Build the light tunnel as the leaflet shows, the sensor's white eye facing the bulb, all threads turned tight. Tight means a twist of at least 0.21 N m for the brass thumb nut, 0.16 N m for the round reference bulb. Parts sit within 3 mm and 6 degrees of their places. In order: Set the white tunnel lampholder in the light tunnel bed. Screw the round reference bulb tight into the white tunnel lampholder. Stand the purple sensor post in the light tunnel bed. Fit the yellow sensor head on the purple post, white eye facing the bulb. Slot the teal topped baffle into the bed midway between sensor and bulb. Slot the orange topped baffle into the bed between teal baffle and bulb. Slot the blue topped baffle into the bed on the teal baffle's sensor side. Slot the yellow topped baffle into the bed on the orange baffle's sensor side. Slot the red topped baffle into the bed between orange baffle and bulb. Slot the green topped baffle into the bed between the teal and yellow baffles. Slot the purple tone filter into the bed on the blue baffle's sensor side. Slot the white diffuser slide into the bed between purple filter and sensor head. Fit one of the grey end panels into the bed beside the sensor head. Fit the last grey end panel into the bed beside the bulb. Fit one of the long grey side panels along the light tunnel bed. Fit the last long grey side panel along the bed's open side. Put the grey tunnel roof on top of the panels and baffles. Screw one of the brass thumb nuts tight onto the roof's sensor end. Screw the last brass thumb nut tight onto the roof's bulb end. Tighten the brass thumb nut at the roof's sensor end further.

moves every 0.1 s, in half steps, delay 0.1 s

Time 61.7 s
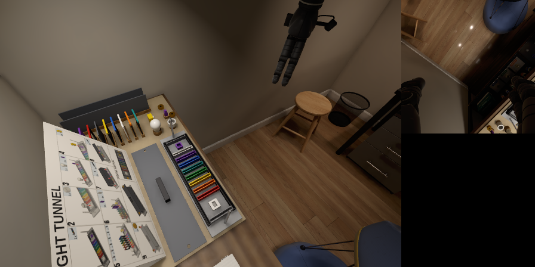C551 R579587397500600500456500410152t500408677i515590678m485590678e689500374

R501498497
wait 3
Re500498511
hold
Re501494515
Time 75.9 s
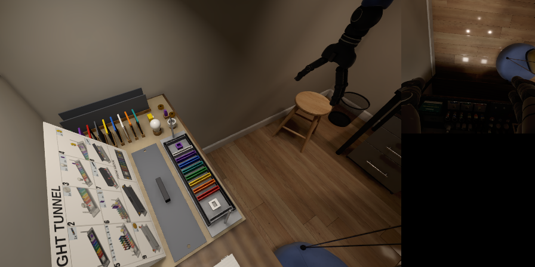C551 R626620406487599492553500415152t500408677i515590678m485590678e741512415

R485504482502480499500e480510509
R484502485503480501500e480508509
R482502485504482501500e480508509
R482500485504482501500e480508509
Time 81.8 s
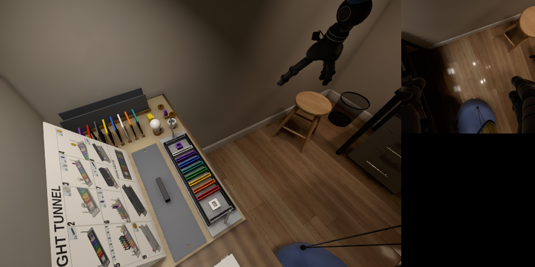C551 R609610406498599517600500510152t500408677i515590678m485590678e706497427

B504495507
B508489517
B513483527
B519477536
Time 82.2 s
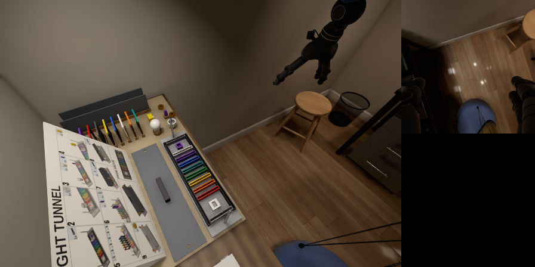C551 R602610407497598517599501513152t500408677i515590678m485590678e701497430

B524472545
B527467552
B530464557
B532462561
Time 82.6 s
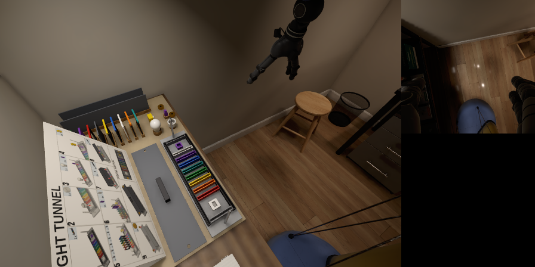C551 R573610413495599516596500527152t500408677i515590678m485590678e671497447

B534461564
B534460564
B533461563
B532463560
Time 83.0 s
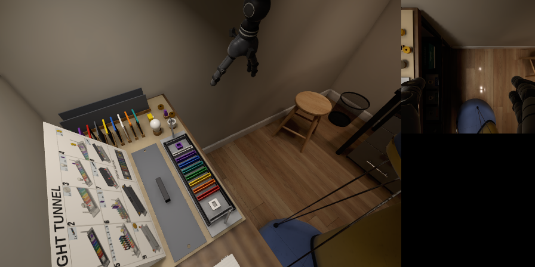C551 R534610413492599515590500544152t500408677i515590678m485590678e624497465

B529465555
B526469549
B522474542
B517479533
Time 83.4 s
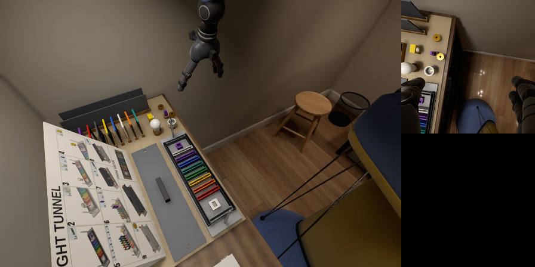C551 R502610408490599514581500558152t500408677i515590678m485590678e580497473

B511485523
B507492513
hold
hold
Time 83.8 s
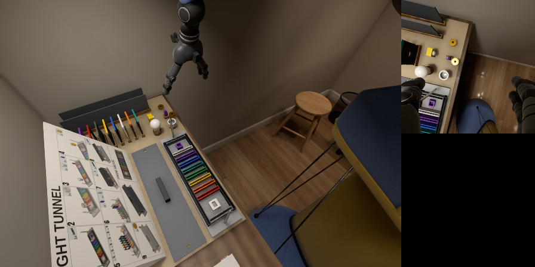C551 R490610404489599513578500563152t500408677i515590678m485590678e561497475

hold
hold
hold
R482494496t500507500i500493500m500493500
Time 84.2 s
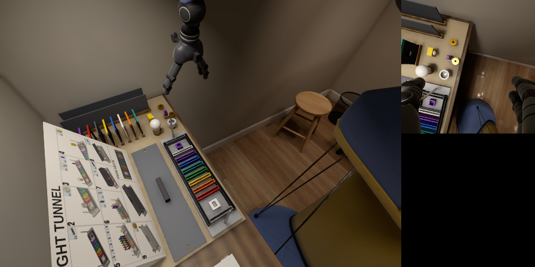C551 R490610404489599513578500563152t500408677i515590678m485590678e561497475

R461486493t500512500i500488500m500488500
R432478489t500511500i500489500m500489500
R414476487t500509499i500490499m500490499e444464469
R406474487t500507499i500489499m500489499e439458462
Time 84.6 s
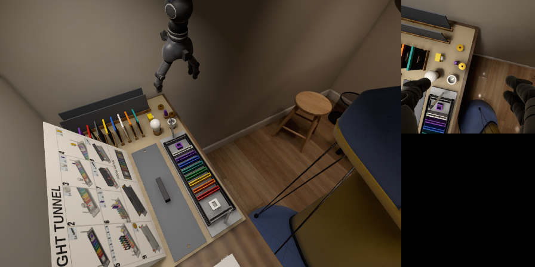C551 R479608403489599513578500563136t500420677i515578679m485578679e554493471

R409474489t500506500i500489500m500489500e444464463
R428478490t500506500i500488500m500488500
R452484492t500507500i500487500m500487500
R480490497t500508500i500488500m500488500
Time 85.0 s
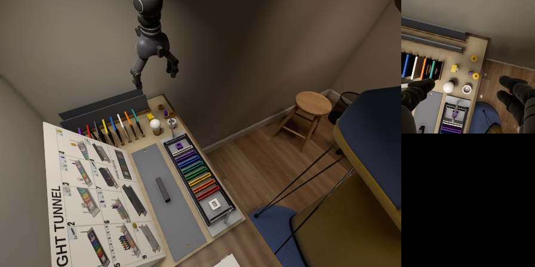C551 R461604401490599513578500562114t500428677i515565678m485565678e542485463

Rt500508500i500488500m500488500
Rt500508500i500488500m500488500
Rt500509500i500488500m500488500
Rt500510500i500488500m500488500
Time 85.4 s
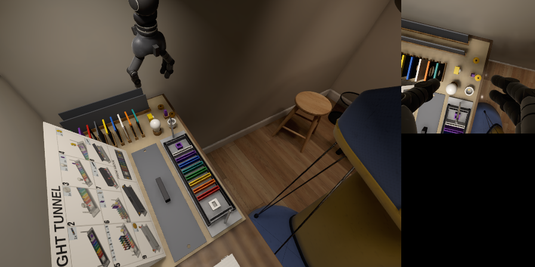C551 R460603402489598513578500563090t500437677i515550678m485550678e540484462

Rt500510500i500488500m500488500
Rt500510500i500488500m500488500
Rt500511500i500489500m500489500
Rt500512500i500495500m500495500
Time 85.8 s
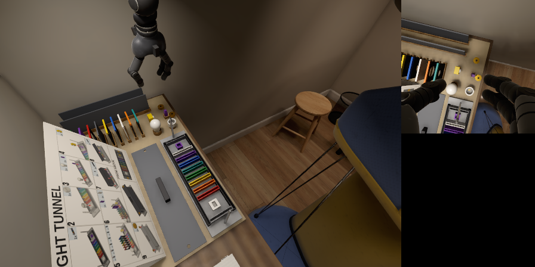C551 R460603401489598513578500563064t500449677i515536678m485536678e540484462

Rt500512500i500496500m500496500
R501496497t500512500
Rt500501500i500498500m500498500
Rt500507498i500492498m500492498
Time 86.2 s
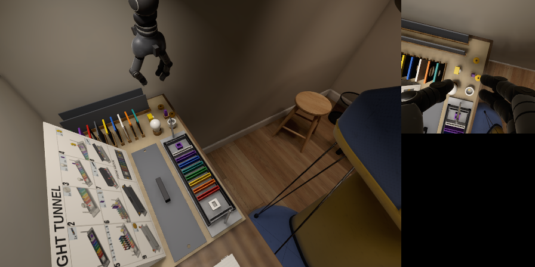C551 R460603401489598513578500563045t500464677i515531678m485531678e540484462

R505494496500498500500t500505500i500499500m500499500
R510480492499492498500t500510498i500495499m500495499
R520470484496482495500t500502501i500503501m500503501
R535476468492462490500
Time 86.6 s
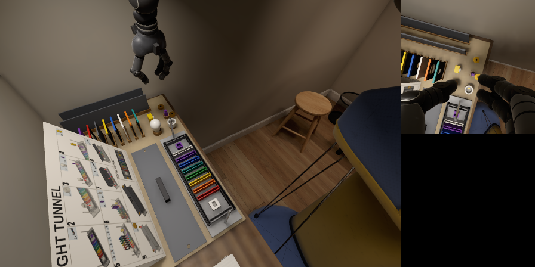C551 R461601400489599512575500566034t500470676i515527677m485527677e541484462

R548496457488446485500e516504509
R549532454490444484500e501512504
R541566462493454486500e483522495
R525586474494472489500e476528492
